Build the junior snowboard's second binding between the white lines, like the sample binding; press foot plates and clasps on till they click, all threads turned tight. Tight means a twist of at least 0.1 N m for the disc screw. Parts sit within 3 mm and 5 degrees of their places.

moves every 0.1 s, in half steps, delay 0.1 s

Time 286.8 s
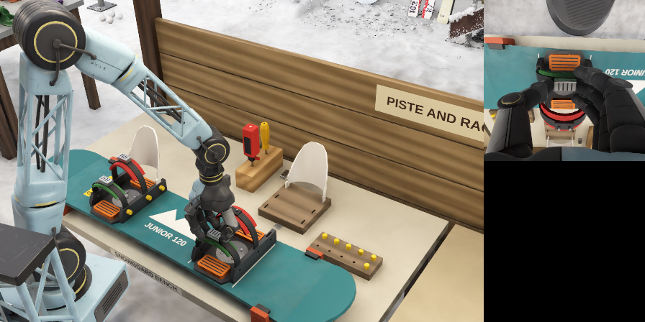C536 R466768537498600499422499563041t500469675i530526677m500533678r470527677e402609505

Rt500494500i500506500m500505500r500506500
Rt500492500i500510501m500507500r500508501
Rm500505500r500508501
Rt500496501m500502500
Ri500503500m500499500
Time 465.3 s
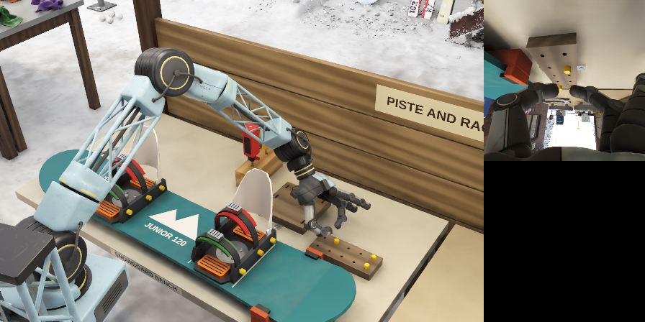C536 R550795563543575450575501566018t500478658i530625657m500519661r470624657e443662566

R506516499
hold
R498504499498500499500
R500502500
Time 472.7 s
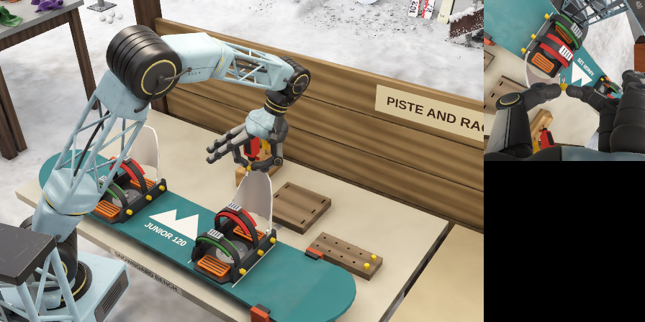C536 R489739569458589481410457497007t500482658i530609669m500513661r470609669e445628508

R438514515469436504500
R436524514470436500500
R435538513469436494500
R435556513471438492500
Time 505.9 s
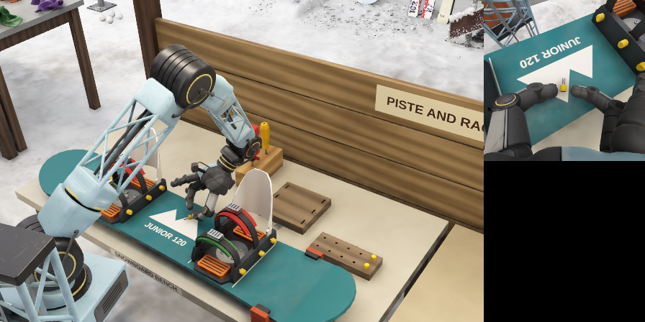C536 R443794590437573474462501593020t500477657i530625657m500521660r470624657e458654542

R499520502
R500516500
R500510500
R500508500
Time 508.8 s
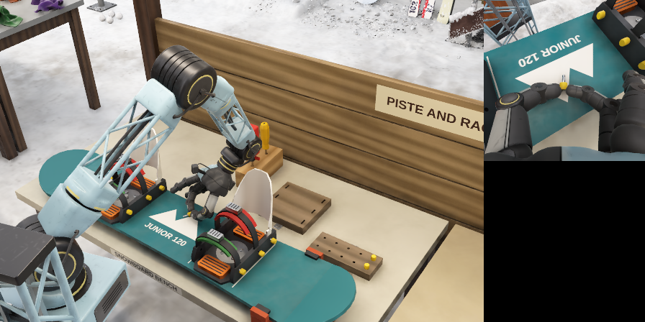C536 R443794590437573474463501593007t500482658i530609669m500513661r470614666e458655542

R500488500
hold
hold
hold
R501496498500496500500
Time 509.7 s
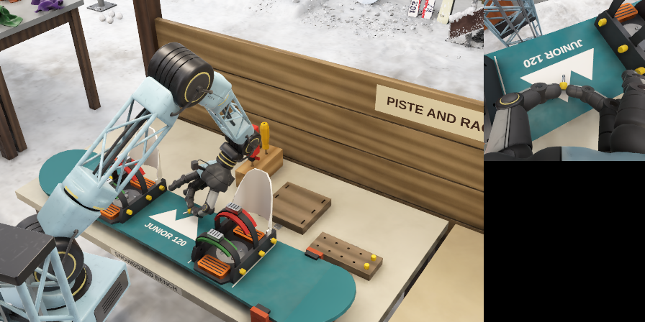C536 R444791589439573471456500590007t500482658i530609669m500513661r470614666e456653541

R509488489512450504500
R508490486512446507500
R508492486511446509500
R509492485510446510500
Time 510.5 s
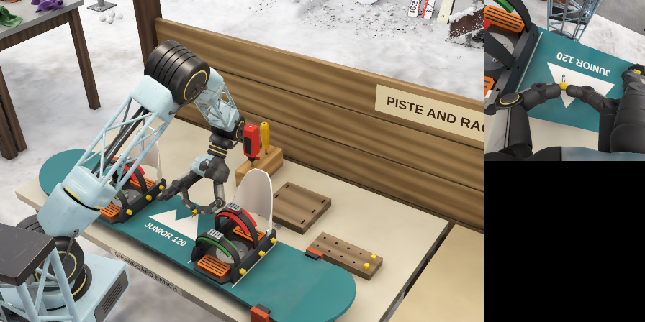C536 R447787584462574445409481537007t500482658i530609669m500513661r470614666e454653544

R508494486502444514500
R508494486500446513500
R505494486499446514500
R507494485496444515500
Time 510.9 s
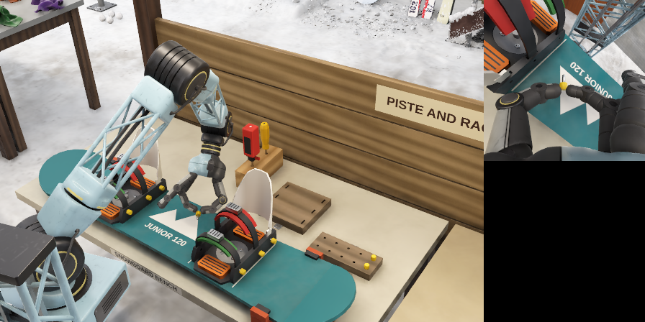C536 R450786580478572435404471500007t500482658i530609669m500513661r470614666e453653546

R508494486496444515500
R508494486495444514500
R505494484493444512500
R505496484490444510500
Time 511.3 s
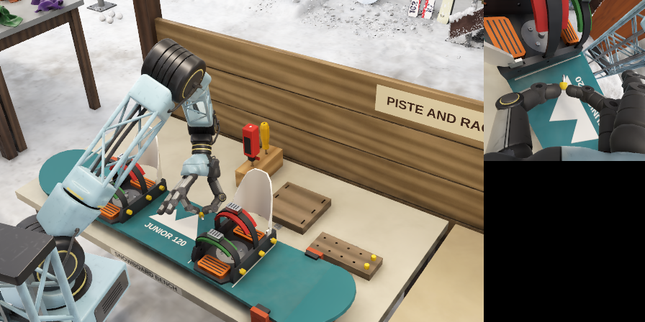C536 R452785578495570429413462468007t500482658i530609669m500513661r470614666e451653548

R507496485488446509500
R508502483489452507500e491498508
R509510485491460505500
R508518486494470505500
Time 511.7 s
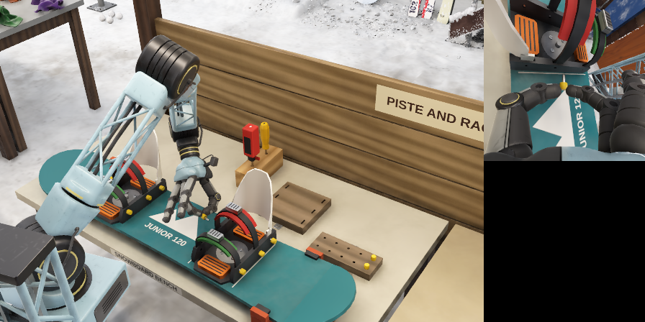C536 R454784574521565427437452439007t500482658i530609669m500513661r470614666e448652550

R507522491495480504500
R506522492497490500500
R506522495
R505514496
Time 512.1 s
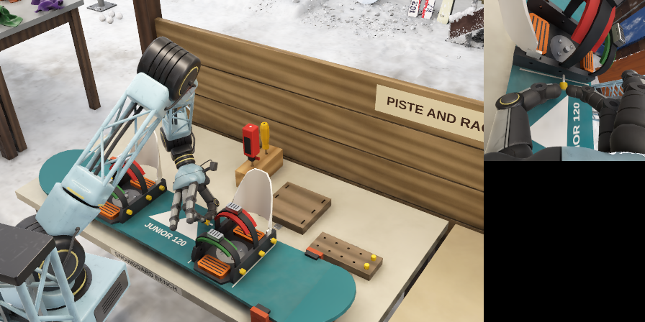C536 R456788571531563428449448432007t500482658i530609669m500513661r470614666e449654552

R501506498
hold
hold
R500500500
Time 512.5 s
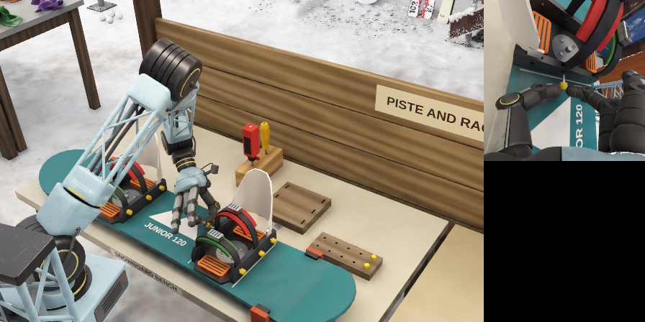C536 R456790571531563429448448432007t500482658i530609669m500513661r470614666e449655552

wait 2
R500504500
R500506500
R502506497
R505506496
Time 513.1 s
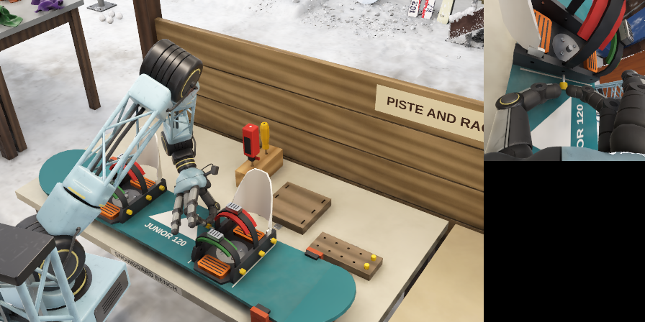C536 R456791571531563429448448432007t500482658i530609669m500513661r470614666e449655553

R505504496
R504502498
R501500498
hold
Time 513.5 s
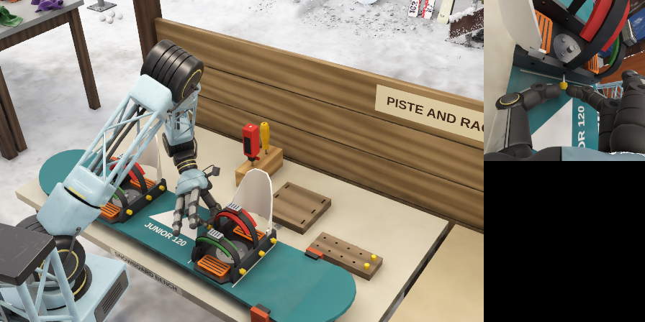C536 R457792571531563429448448432007t500482658i530609669m500513661r470614666e450656553

hold
R500502497
R499502494
hold
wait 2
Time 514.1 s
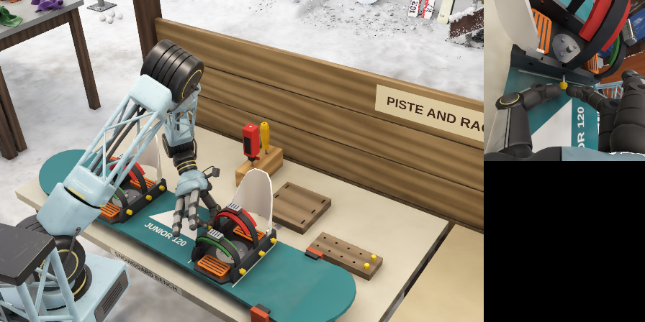C536 R457792570531563429448448432007t500482658i530609669m500513661r470614666e450656553

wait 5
R501500498t500503499m500495497
R504500498
R505500496
R505500496
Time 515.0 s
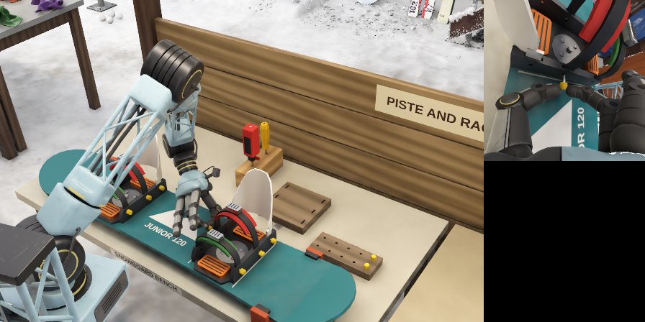C536 R458792570531563429448448432007t500482659i530609669m500512661r470614666e450656552

hold
hold
R501500498
hold
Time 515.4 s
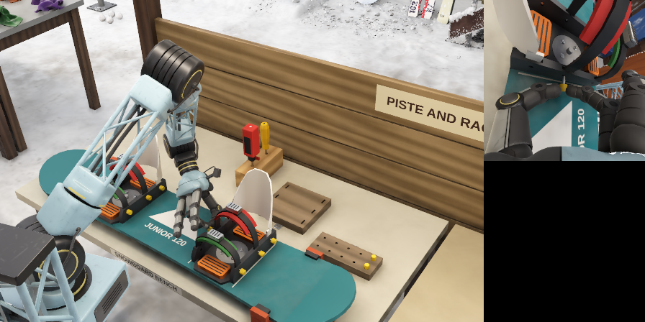C536 R458792569531563429448448432007t500482659i530609669m500512660r470614666e450656552

hold
hold
R499498502
R498498503
R498498503
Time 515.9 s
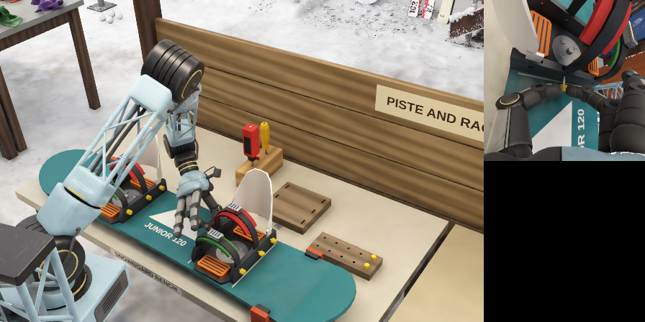C536 R458792569531563429448448432007t500482659i530609669m500512660r470614666e450656552

R499496502
R503496500
R504498498
R505500496
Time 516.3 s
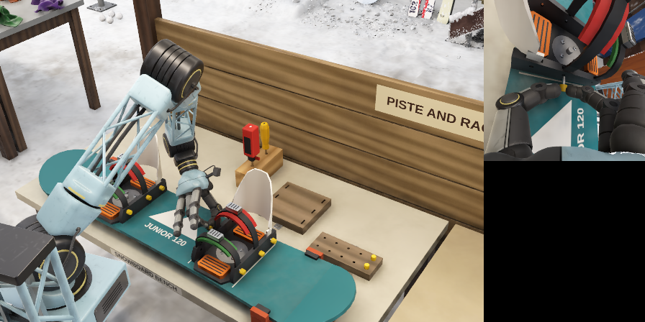C536 R458791570531563429448448432007t500482659i530609669m500512660r470614666e450655552

R505500496
hold
R501500498
hold
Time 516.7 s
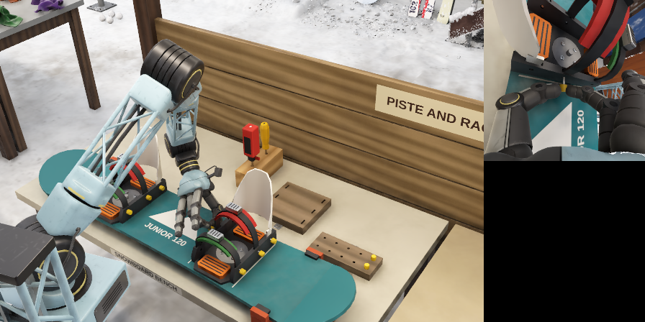C536 R459792569531563429448448432007t500482659i530609669m500512660r470614666e450655551

hold
hold
R501500498
R502500497
R502500497
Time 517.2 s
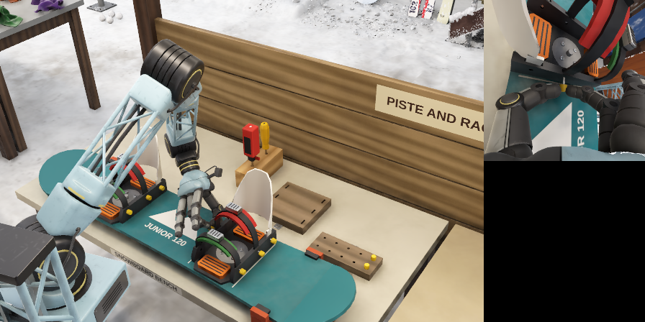C536 R459792569531563429448448432007t500482659i530609669m500512660r470614666e450655551

hold
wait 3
R504500498
R506500495
R511500493
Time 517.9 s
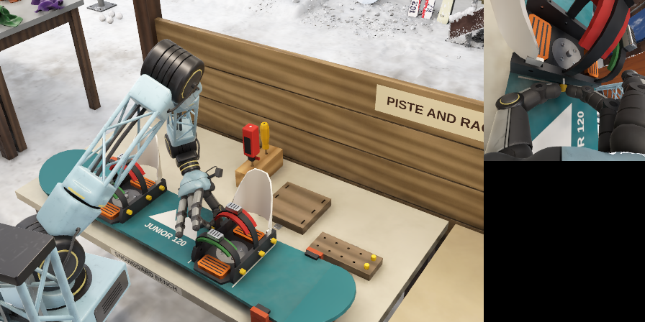C536 R460792568531563429448448432007t500482659i530609669m500512660r470614666e451655551

R512500491
R509500492
R506500495
R502500497
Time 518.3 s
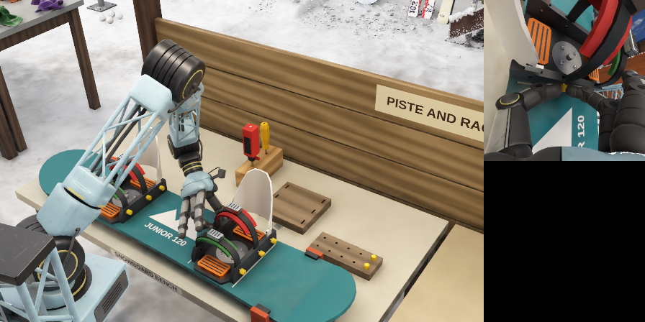C536 R462792567531563429448448432007t500482659i530609669m500512660r470614666e451655550

hold
hold
R502500497
R505500496t500504498m500496499
hold
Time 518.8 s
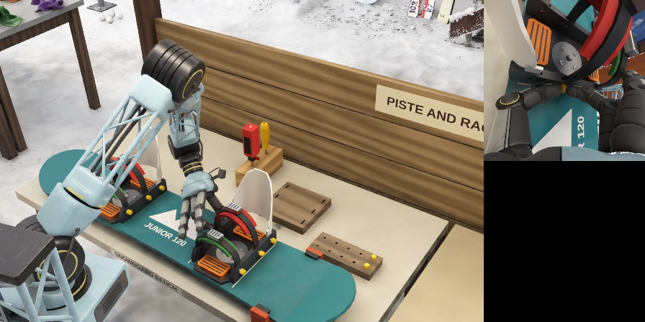C536 R462792567531563429449448432007t500482659i530609669m500512660r470614666e451655550

hold
Rt500502499m500498499
Rt500499500m500500499
hold
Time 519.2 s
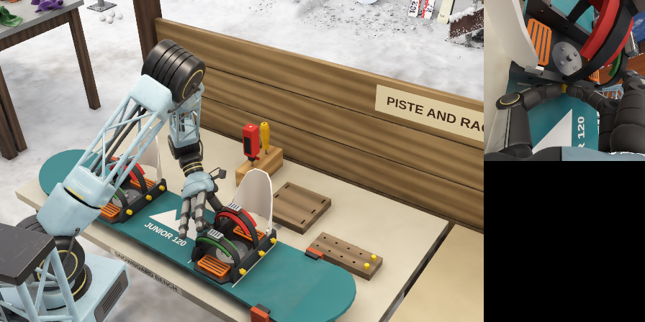C536 R462792567531563429449448432007t500483658i530609669m500513661r470614666e451655550

R502498497t500498500m500501499
hold
Rt500497501m500502500
Rt500494501m500505500
Rt500493501
Rt500493501
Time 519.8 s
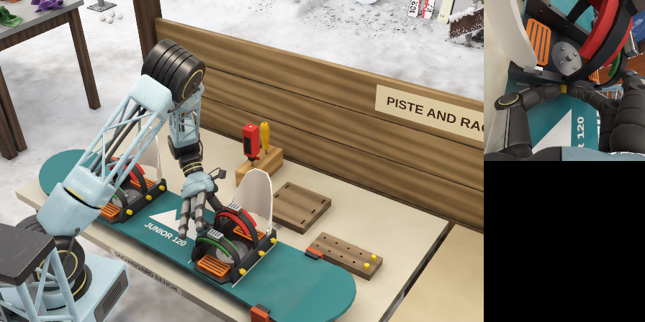C536 R462792567531563429449448432011t500481658i530609669m500515660r470614666e451654550

Rt500493501
R503498500t500494502
R500496500
R498484503
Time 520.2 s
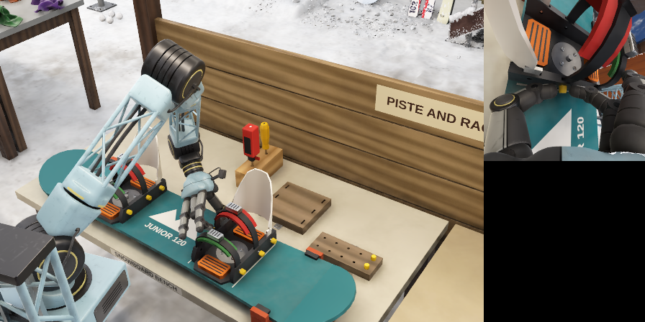C536 R462791567531563429449448432020t500475657i530609669m500518660r470614666e451654550

R499466504502502501500t500498502e495480481
R502442504503502502500e489462466
R506418502502504504500t500504500i500507495m500501500r500505496e481446452
R512394501504506505500t500506499i500511492r500508494e470434441
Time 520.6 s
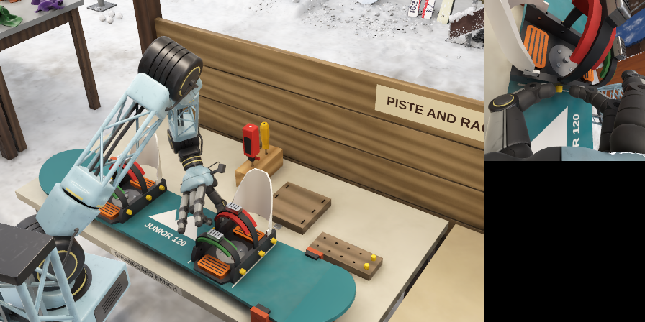C536 R462785567530564429449448432023t500472659i530609669m500518660r470614666e450650546

R521378499505508506500i500513490r500509493e465428427
R531370493507510508500t500504499i500510492r500507494
R537368491507512511500t500502499i500506495
R546370490509516512500i500504497
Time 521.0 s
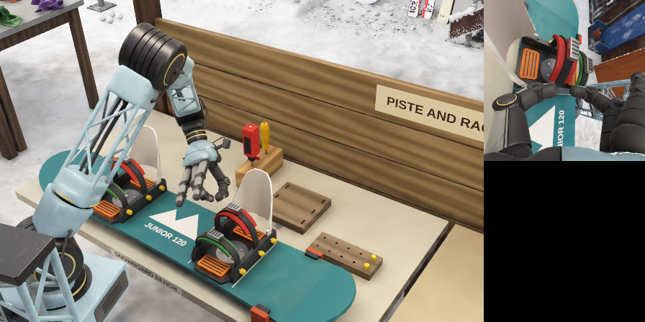C536 R466762567524568430448449432018t500477659i530621660m500519660r470622660e443636532

R555376487513520513500
R572390482518524516500r500501499
R587410479524530518500
R605438475528536519500e535504436
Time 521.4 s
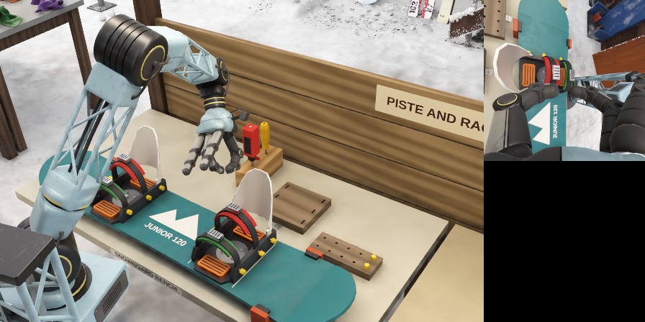C536 R476737565509576435444450434017t500479658i530625657m500519660r470624658e436625517

R620470472535542520500
R626502468539544518500
R628528465543548513500
R624548467544548509500
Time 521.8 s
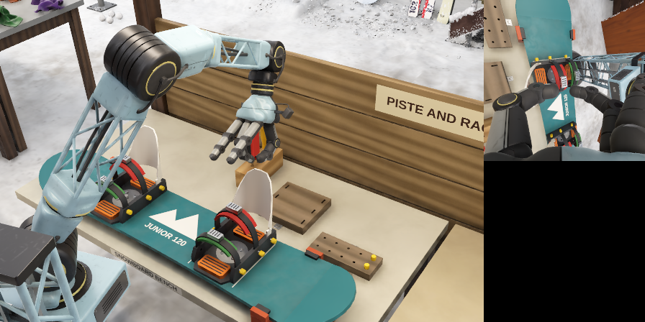C536 R498729561482588456433457440017t500479658i530625657m500519660r470625657e446628504

R623562466546550506500
R620570466546550500500
R617572467545552497500
R613572469545554494500
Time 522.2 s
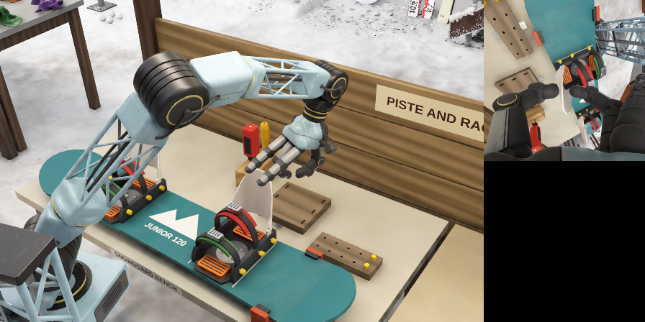C536 R522740555469595493416469454017t500479658i530625657m500519660r470625657e459637491

R613576469543554490500
R606582471541554486500
R598590475538552484500
R591598477535548484500
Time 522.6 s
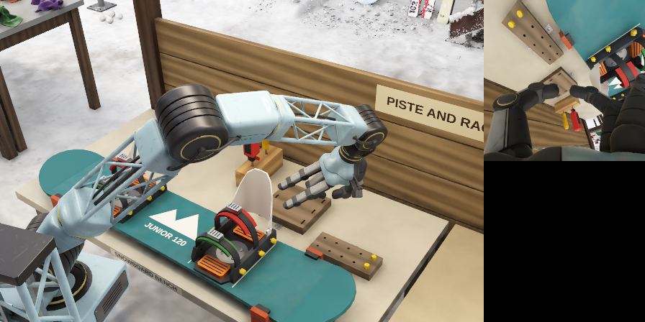C536 R545754550478593530403483481017t500479658i530625657m500519660r470625657e468647475

R586606478532546482500
R577612479528544481500
R567614481523540483500
R557610486519534485500e536582434
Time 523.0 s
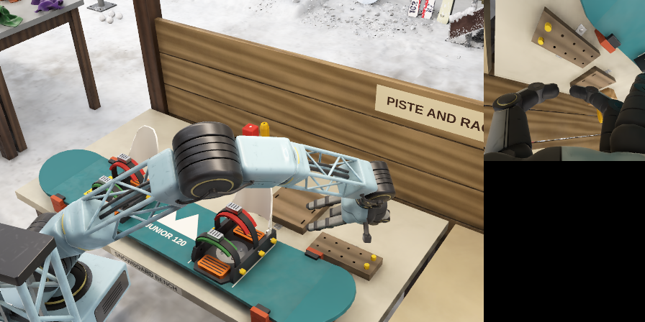C536 R562772547498586551400494507017t500479658i530625657m500519660r470625657e475658460

R543598490515528487500e533588432
R528578494510520490500e524578440
R514554498506512495500e516562457
R506534502e509542472
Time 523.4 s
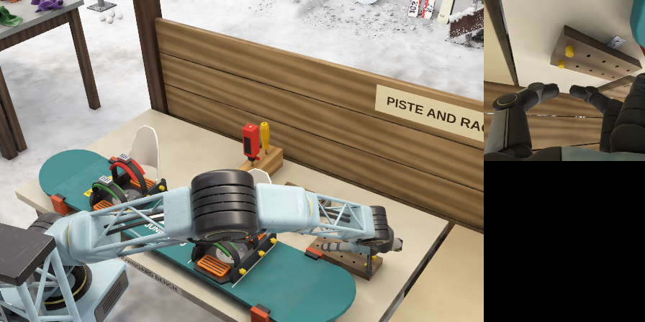C536 R574793544519578560404501529017t500479658i530625657m500519660r470625657e482675448

R502518501501502498500e505526481
R498508499
hold
hold
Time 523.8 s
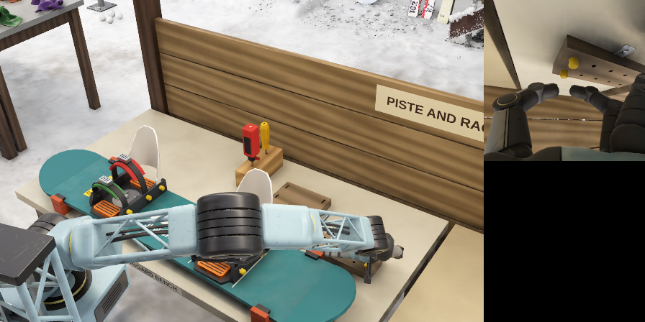C536 R575798544521577560405501531017t500479658i530625657m500519660r470625657e483681444

hold
R500508500
R498518499e505516494
R498528499e507524491
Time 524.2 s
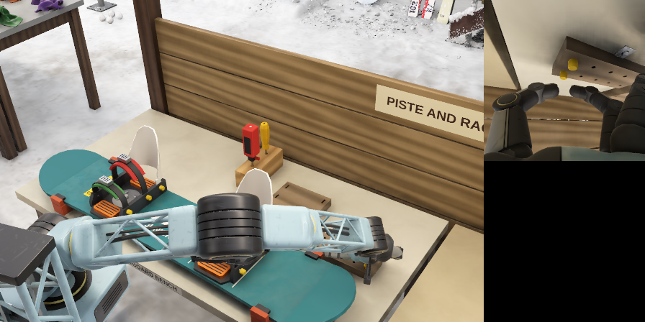C536 R575799544521577560405501531017t500479658i530625657m500519660r470625657e484681444

R500528497497502500500e508524493
R500522497e507516501
R498514499e503508500
Re502502501
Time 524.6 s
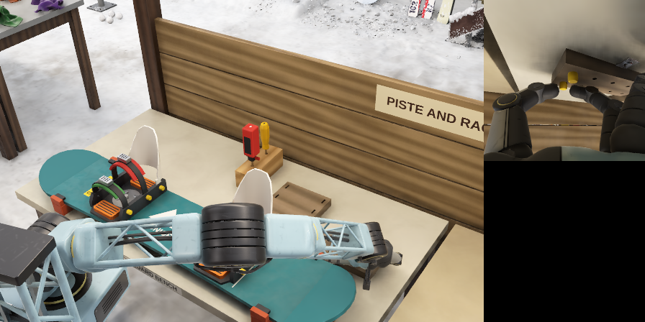C536 R575804543521578559405501532017t500479658i530625657m500519660r470625657e485685443

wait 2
R499500502
Rt500503500m500496500
Rt500505500m500495500
Rm500495500
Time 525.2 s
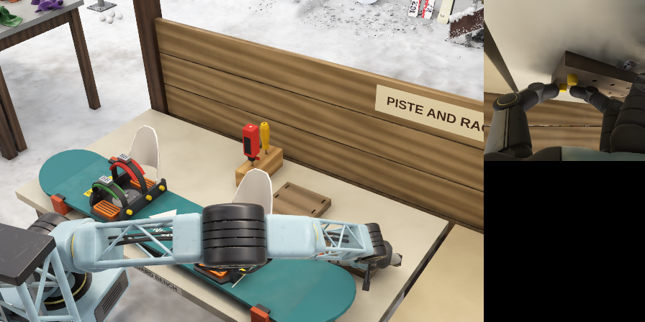C536 R574805543521578559405501532017t500479658i530625657m500519660r470625657e485686443

Rt500504500m500495500
Rt500499500m500495500
Rm500495500
Rt500501498i500499501m500498498r500498501
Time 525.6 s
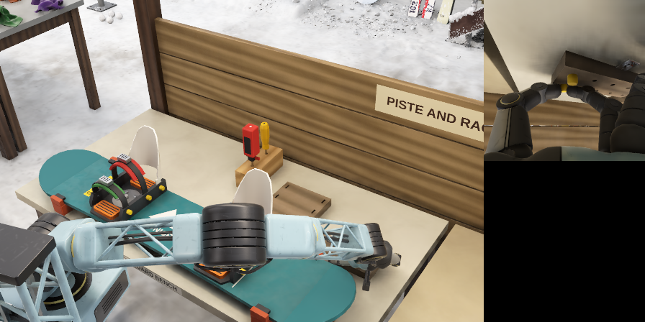C536 R575805543521578559405501532007t500483658i530625657m500513661r470625657e485686443

Rt500503498i500496503m500499498r500495504
Rt500505498i500494505m500498498r500493506
Rt500504499i500494505r500493506
R500498500i500492506r500492506
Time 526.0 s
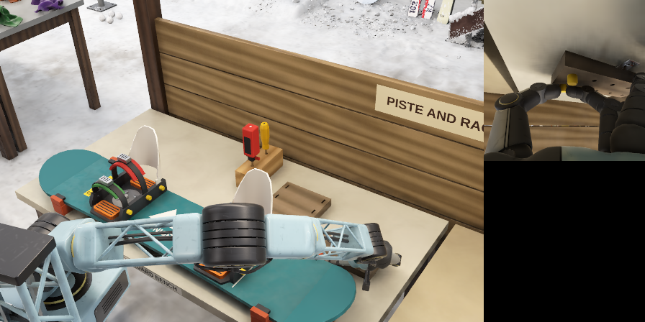C536 R574805543521578559405501532007t500482658i530621660m500513660r470621660e485686443

R500496500m500496498r500494505
R500492500r500495504
R502488501i500493505r500496503
R500488503i500493505r500501499
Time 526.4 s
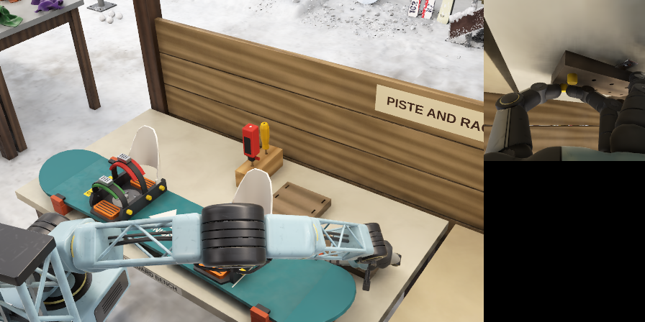C536 R574804543521578559405501532007t500483658i530617663m500513660r470614666e485685443

R500490503
R500492503i500493505r500501499
R503494502502502501500
Rr500497502
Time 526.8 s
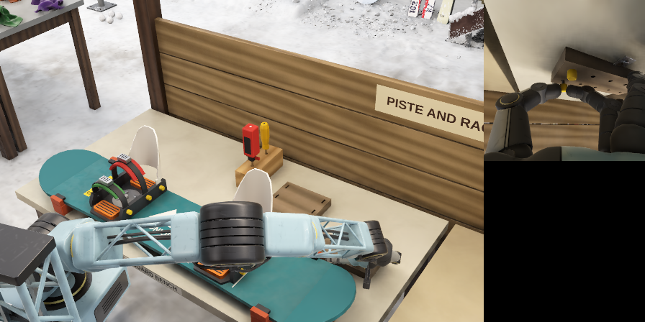C536 R574802543521578559405502531007t500483658i530615664m500513660r470614666e484684442

hold
Rr500497502
R500498503
R500494503
R498482506500502500500
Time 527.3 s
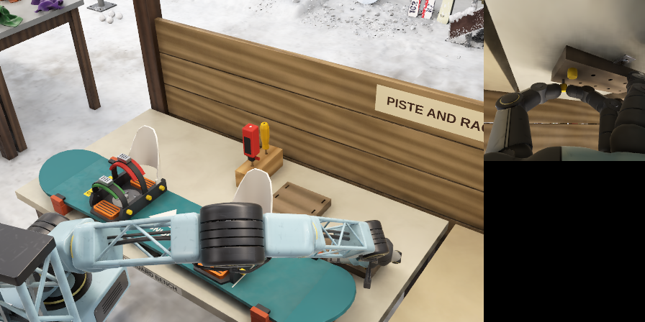C536 R574802543520578560405501531007t500483658i530615665m500513660r470610668e484685442

R495464509497498500500
R485444516494492505500
R470422525488482509500
R453408537481474511500
